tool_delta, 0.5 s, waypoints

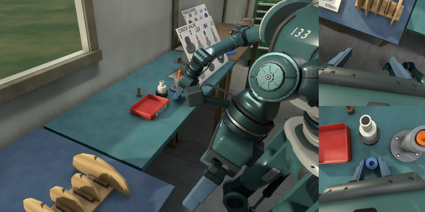R 81 513 973, -42 89 17, 37 0 93, 37. L 70 317 295, -41 91 4, 37 13 92, 110. Base. Camera 538, 0 51 86, 100 1 0

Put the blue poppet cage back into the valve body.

R506501489500500500484 L500500500 B500500500
